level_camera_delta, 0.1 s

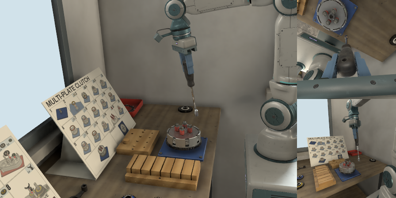R 129 297 1071, 17 98 2, -33 4 94, 33. Base. Camera 1402, -2 35 94, 100 6 0

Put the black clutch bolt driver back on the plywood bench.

R508526552502505490489 B500500500
